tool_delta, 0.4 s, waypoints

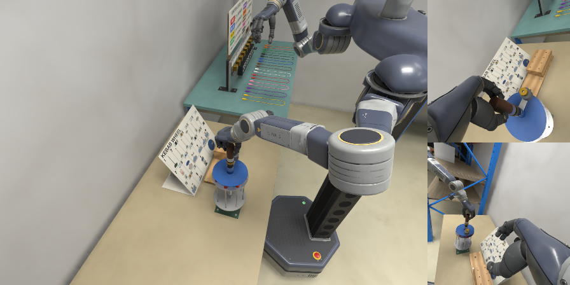R 201 381 994, -3 91 -42, -83 -26 -50, 56, tips 15 11 124, 24 82 125, 7 82 126, -10 40 66, -21 39 60. L 40 626 586, 0 100 -1, 63 -1 -78, 25, tips 16 -26 124, 24 -66 125, 6 -66 125, -10 -41 57, -21 -41 52. Base. Camera 1753, -3 71 71, 100 4 0

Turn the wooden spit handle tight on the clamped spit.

R501500500500500500500t500500500i500500500m500500500r500500499l500500500 L499500500501500556484t500477492i498513496m500511496r500498499l500500500 B500500500
